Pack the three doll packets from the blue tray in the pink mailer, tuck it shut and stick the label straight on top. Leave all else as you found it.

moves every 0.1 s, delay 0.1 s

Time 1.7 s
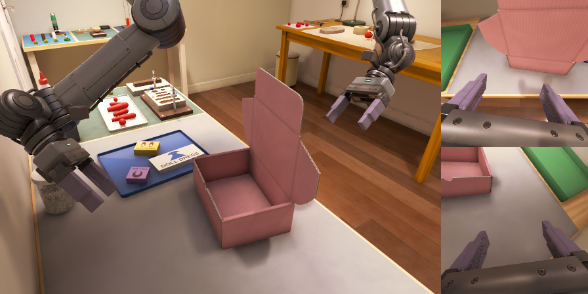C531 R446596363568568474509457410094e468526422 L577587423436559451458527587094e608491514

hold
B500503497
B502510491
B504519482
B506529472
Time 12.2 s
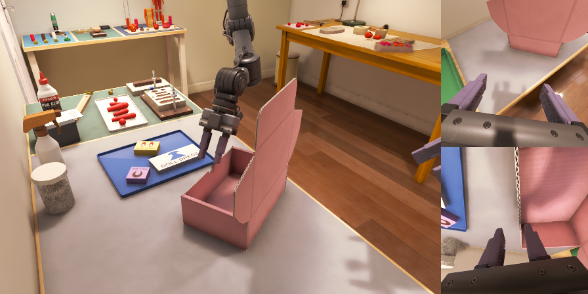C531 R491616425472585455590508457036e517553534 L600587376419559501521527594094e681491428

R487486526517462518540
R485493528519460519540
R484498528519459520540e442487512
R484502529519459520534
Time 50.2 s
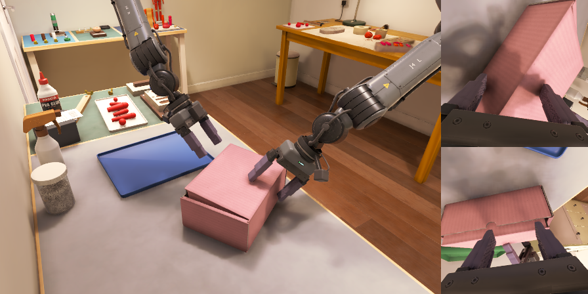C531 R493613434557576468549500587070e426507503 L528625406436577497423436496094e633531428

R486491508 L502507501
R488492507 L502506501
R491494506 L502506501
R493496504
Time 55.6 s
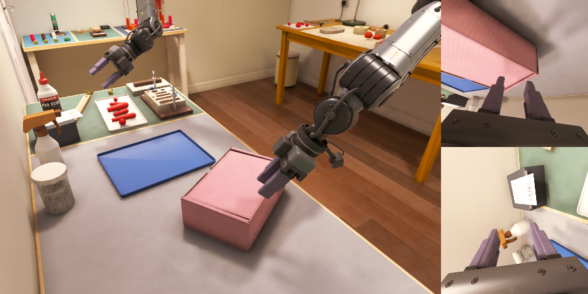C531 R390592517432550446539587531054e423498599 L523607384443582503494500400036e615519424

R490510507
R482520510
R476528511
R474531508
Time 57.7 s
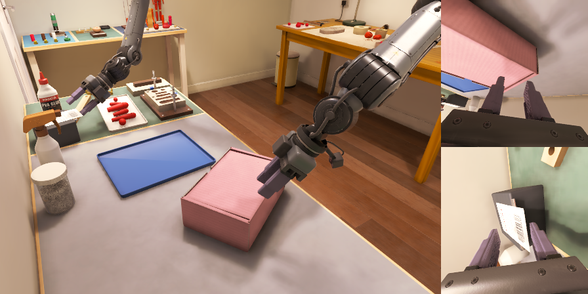C531 R365618513434550444538587532053e428519586 L523607384443582503494500400036e615519425

R500500500500500500467
hold
hold
hold
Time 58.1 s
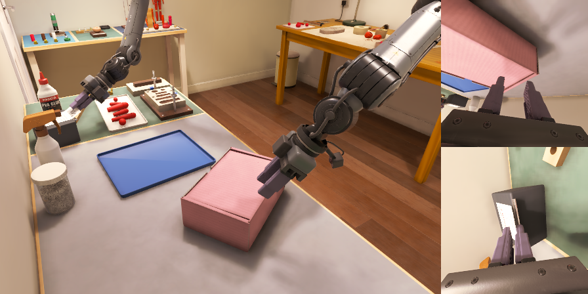C531 R364618513434550444538586533003e428519586 L523607384443582503494500400036e615519425

R500500500
hold
hold
R503498502
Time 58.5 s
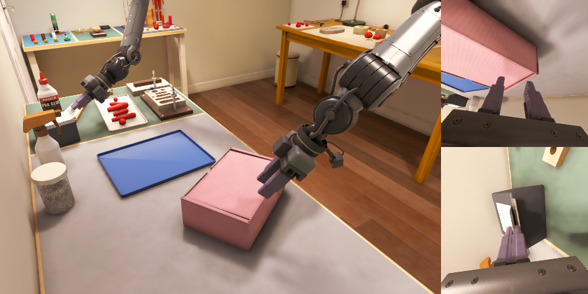C531 R364618513434550444538586533000e428519586 L523607384443582503494500400036e615519424

R507496506
R514493511
R517488514500499500500
R520482517501498499500
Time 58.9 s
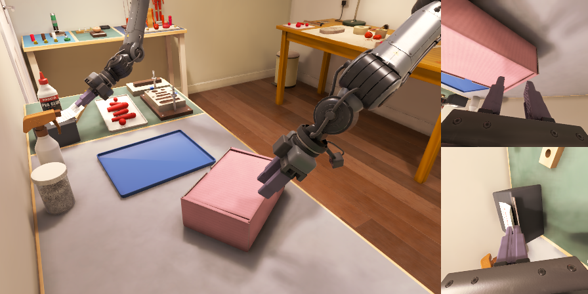C531 R368616516434550444538586533000e427516589 L523607384443582503494500400036e615519424

R523476518502498498500
R528470517502497498500
R534466512501496499500
R540466500502496499500
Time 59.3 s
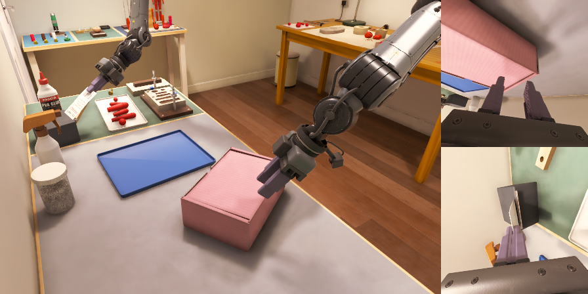C531 R378606523437553443539585536000e424502598 L522607384443582503494500400036e615519425

R545470486502497498500
R547479471502497498500
R548487461502496498500
R548491455502496498500e500520489
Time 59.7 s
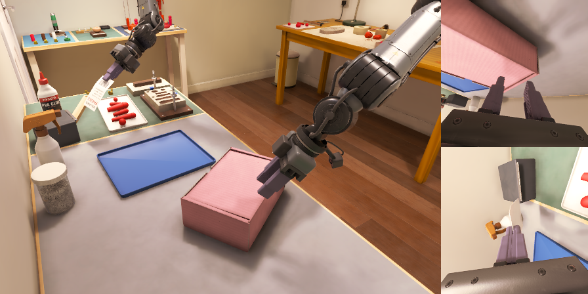C531 R400592516442557442539582541000e423493601 L522607384443582503494500400036e615519424

R547494454502496498500
R547494453502496498500
R548495454502497498500
R547495454501497498500
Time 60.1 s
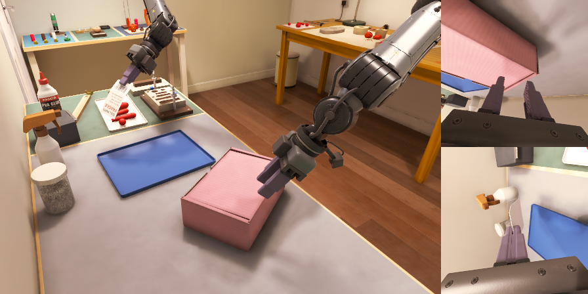C531 R421589496447561441539579547000e424505595 L522607384443582503494500400036e615519424

R546495453501496498500
R546496454502496498500e515542463
R547496454502497498500e518541456
R547498454502497498500e522539452
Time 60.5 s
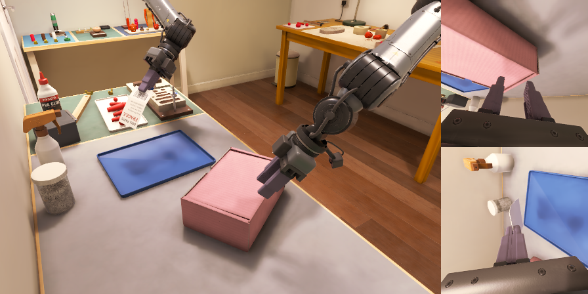C531 R439588478451563440539577550000e430524582 L522607384443582503494500400036e615520425

R547500454503496499500e525534449
R547501454503496499500e527529446
R547502454502497498500e528522447
R547504454502497498500
